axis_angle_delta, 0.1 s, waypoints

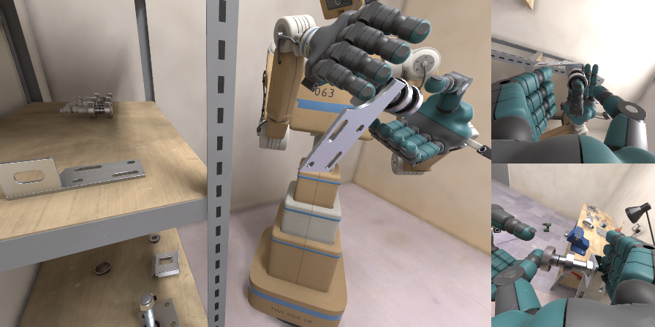R 603 37 638, 64 70 -32, 76 -52 39, 118, tips 0 -71 180, 43 73 183, 14 73 183, -14 73 183, -43 73 183. L 530 101 589, 73 -65 22, 7 38 92, 78, tips 0 54 180, 43 -50 184, 14 -50 184, -14 -50 184, -43 -50 184. Camera 1021 -76 648, -88 -25 -40, -30 95 7

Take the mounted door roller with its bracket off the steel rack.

right position: -0.1 -0.1 0.2; rotation: -0.63 0.75 -0.21 0.4; gripper: 10.4; thumb: 0.0 2.4 0.0; index: 0.0 -1.0 0.1; middle: 0.0 -1.0 0.1; ring: 0.0 -1.1 0.1; little: 0.0 -1.0 0.1
left position: 1.6 -1.6 1.0; gripper: 6.8; thumb: 0.0 -0.5 0.0; index: 0.0 0.5 0.0; middle: 0.0 0.5 0.0; ring: 0.0 0.5 0.0; little: 0.0 0.5 0.0
